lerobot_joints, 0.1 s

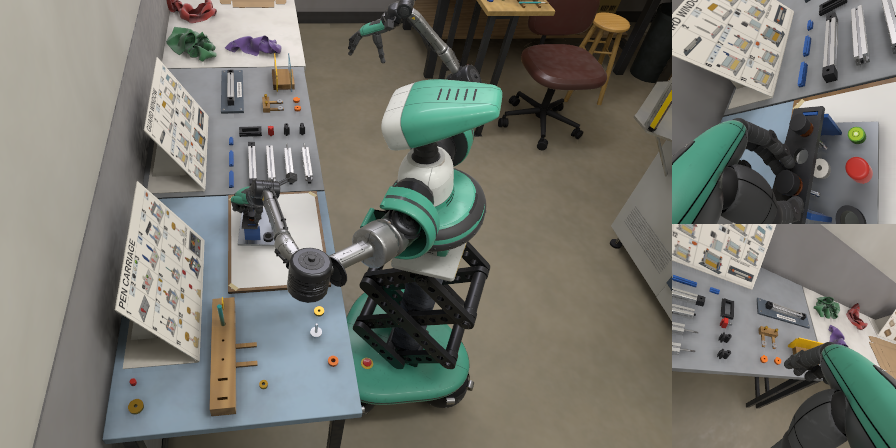R joints 126 93 -71 105 -87 97 -168, 404 -459 329, 0 1 -100, 100 0 0, 96, tips 15 -12 123, 21 106 124, 4 106 125, -13 107 122, -28 104 102. L joints 124 68 -114 120 80 -50 30, 508 186 97, -1 -1 -100, -89 46 0, 29, tips 14 -25 125, 24 -69 125, 7 -69 125, -10 -40 65, -22 -39 60. Torso joints 200. Base. Camera -90 1158 1286, 22 -64 -73, -92 -38 6
{"right_j1.pos": 125.9, "right_j2.pos": 93.3, "right_j3.pos": -71.0, "right_j4.pos": 105.1, "right_j5.pos": -86.9, "right_j6.pos": 97.4, "right_j7.pos": -167.7, "right_grip.pos": 100, "right_thumb_x.pos": 15.0, "right_thumb_y.pos": -12.0, "right_thumb_z.pos": 123.1, "right_index_x.pos": 21.1, "right_index_y.pos": 105.7, "right_index_z.pos": 124.2, "right_middle_x.pos": 4.0, "right_middle_y.pos": 106.3, "right_middle_z.pos": 125.3, "right_ring_x.pos": -12.5, "right_ring_y.pos": 106.7, "right_ring_z.pos": 121.6, "right_little_x.pos": -28.1, "right_little_y.pos": 104.4, "right_little_z.pos": 102.2, "left_j1.pos": 123.8, "left_j2.pos": 67.5, "left_j3.pos": -114.3, "left_j4.pos": 119.8, "left_j5.pos": 79.5, "left_j6.pos": -49.9, "left_j7.pos": 29.9, "left_grip.pos": 30, "left_thumb_x.pos": 14.4, "left_thumb_y.pos": -24.9, "left_thumb_z.pos": 124.5, "left_index_x.pos": 23.7, "left_index_y.pos": -68.7, "left_index_z.pos": 125.0, "left_middle_x.pos": 6.5, "left_middle_y.pos": -69.3, "left_middle_z.pos": 125.3, "left_ring_x.pos": -9.9, "left_ring_y.pos": -39.9, "left_ring_z.pos": 65.1, "left_little_x.pos": -21.5, "left_little_y.pos": -39.2, "left_little_z.pos": 59.5, "t1.pos": 200.1, "forward.pos": 0.0, "left.pos": 0.0, "turn_left.pos": 0.0}

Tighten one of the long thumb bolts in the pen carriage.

{"right_j1.pos": 125.9, "right_j2.pos": 93.3, "right_j3.pos": -71.0, "right_j4.pos": 105.1, "right_j5.pos": -87.0, "right_j6.pos": 97.3, "right_j7.pos": -167.8, "right_grip.pos": 100, "right_thumb_x.pos": 14.9, "right_thumb_y.pos": -12.0, "right_thumb_z.pos": 123.1, "right_index_x.pos": 21.1, "right_index_y.pos": 105.6, "right_index_z.pos": 124.3, "right_middle_x.pos": 3.9, "right_middle_y.pos": 106.3, "right_middle_z.pos": 125.3, "right_ring_x.pos": -12.6, "right_ring_y.pos": 106.7, "right_ring_z.pos": 121.6, "right_little_x.pos": -28.2, "right_little_y.pos": 104.3, "right_little_z.pos": 102.2, "left_j1.pos": 123.8, "left_j2.pos": 62.6, "left_j3.pos": -113.8, "left_j4.pos": 124.1, "left_j5.pos": 63.4, "left_j6.pos": -64.0, "left_j7.pos": 67.2, "left_grip.pos": 31, "left_thumb_x.pos": 14.6, "left_thumb_y.pos": -25.1, "left_thumb_z.pos": 124.5, "left_index_x.pos": 23.7, "left_index_y.pos": -68.8, "left_index_z.pos": 124.9, "left_middle_x.pos": 6.6, "left_middle_y.pos": -69.4, "left_middle_z.pos": 125.3, "left_ring_x.pos": -9.9, "left_ring_y.pos": -39.8, "left_ring_z.pos": 66.4, "left_little_x.pos": -21.3, "left_little_y.pos": -39.3, "left_little_z.pos": 60.0, "t1.pos": 199.9, "forward.pos": -0.1, "left.pos": 0.1, "turn_left.pos": 0.0}
